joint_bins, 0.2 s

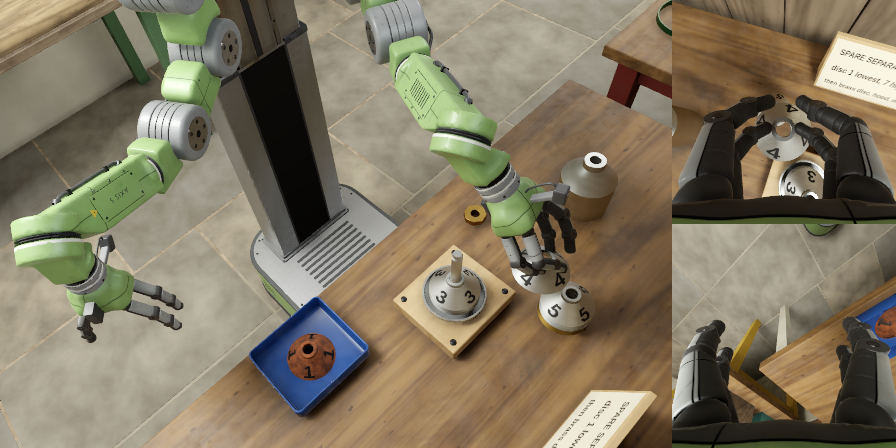R joints 59 -14 75 53 116 153 3, 299 -556 158, 0 0 -100, 59 81 0, 126, tips 18 -74 147, 18 74 147, -18 74 147, -18 -74 147. L joints -27 24 48 31 127 88 -70, 721 -7 195, 62 19 -77, 29 -96 0, 21, tips 19 20 145, 18 -17 145, -18 -22 146, -18 21 146. Torso joints 763. Base. Camera 889 -471 943, -50 29 -81, 66 74 -14

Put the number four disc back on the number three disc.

128 128 128 128 128 128 128 255 128 128 128 128 128 128 128 128 128 128 128 128 114 118 147 133 109 155 128 43 128 128 128 128 128 128 128 128 128 128 128 128 128 128 128 128
